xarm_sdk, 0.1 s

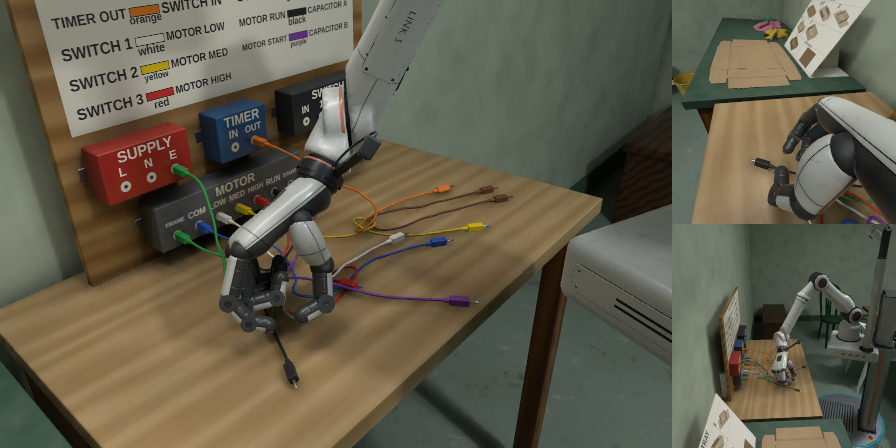R 348 459 43, -47 8 -88, 17 99 0, 10, tips 24 44 154, 25 89 157, 9 61 105, -14 57 94, -30 55 85. Base. Camera -189 637 497, 79 -37 -48, -44 -90 -4
arm.set_servo_cartesian([348.2, 459.4, 43.3, -180.0, -28.5, 170.2])
arm.set_gripper_position(64)
arm.move_thumb(23.9, 43.9, 154.3)
arm.move_index(25.0, 89.3, 156.6)
arm.move_middle(8.7, 61.5, 104.7)
arm.move_ring(-14.2, 57.5, 93.9)
arm.move_little(-30.1, 55.5, 84.6)
base.move(0.0, 0.0, 0.0)

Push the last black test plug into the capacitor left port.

arm.set_servo_cartesian([341.2, 461.3, 39.3, -180.0, -28.5, 170.2])
arm.set_gripper_position(62)
arm.move_thumb(23.9, 44.1, 154.2)
arm.move_index(25.2, 89.5, 156.8)
arm.move_middle(8.4, 62.0, 104.2)
arm.move_ring(-14.2, 57.4, 93.4)
arm.move_little(-30.0, 55.5, 83.9)
base.move(0.0, 0.1, 0.0)
